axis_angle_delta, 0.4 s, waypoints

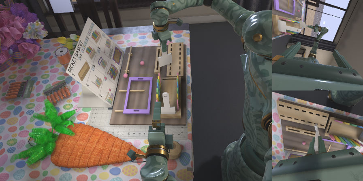R 504 -328 186, 0 -1 -100, -44 90 -1, 7. L 484 159 304, 0 -100 0, 1 0 100, 110. Base. Camera 390 654 1011, 20 -64 -74, -98 -11 -16

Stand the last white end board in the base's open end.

right position: -1.6 5.7 -1.6; rotation: 0.00 0.01 -1.00 23.1; gripper: 0.0
left position: 0.0 0.0 0.0
base: 0.0 0.0 0.0
